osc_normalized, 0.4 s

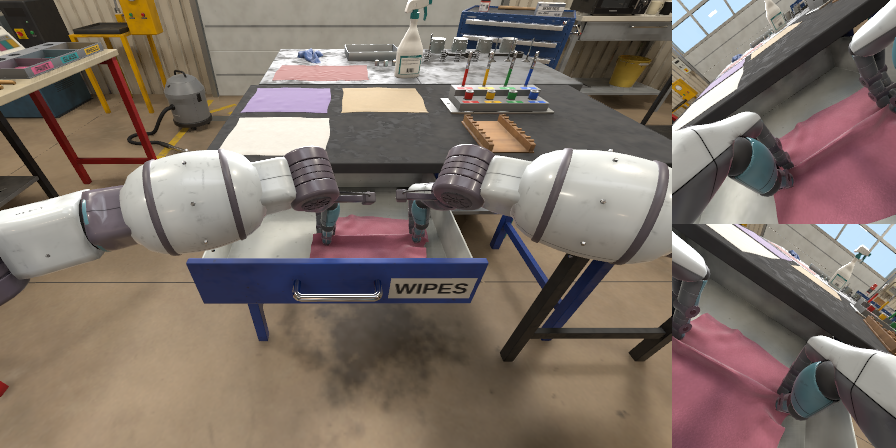R 817 -188 745, 0 1 -100, 100 -1 0, 0, tips 21 47 154, 25 66 155, 7 62 155. L 810 22 746, 0 0 -100, -100 0 0, 0, tips 22 -46 154, 31 -65 156, 6 -65 155. Base. Head 0 40. Camera 264 0 1235, 77 0 -64, 0 -100 0

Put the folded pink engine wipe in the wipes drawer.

[-0.021, 0.009, 0.204, 0.001, 0.048, 0.010, 1.00, 0.000, 0.000, 0.000, 0.000, 0.000, 0.000, 0.000, 0.000, 0.000, -0.004, -0.009, 0.200, -0.015, 0.036, -0.014, 1.00, 0.000, 0.000, 0.000, 0.000, 0.000, 0.000, 0.000, 0.000, 0.000, 0.000, 0.000, 0.000, 0.000, 0.000]
